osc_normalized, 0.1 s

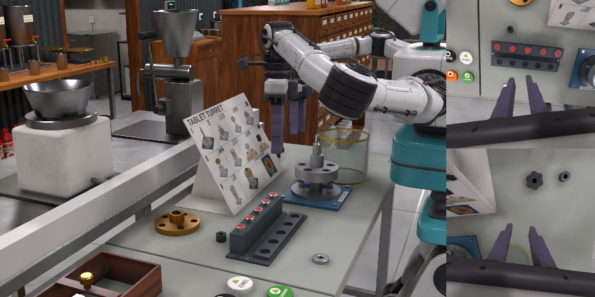R 507 -257 131, -1 1 -100, -22 -98 -1, 35. L 359 326 248, 0 0 -100, 26 -96 0, 23. Base. Camera -76 1468 614, 43 -85 -29, -89 -45 -2

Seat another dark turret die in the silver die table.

[0.089, -0.107, -0.052, 0.000, 0.001, -0.030, 0.45, 0.000, 0.000, 0.000, 0.000, 0.000, 0.000, 0.64, 0.000, 0.000, 0.000]
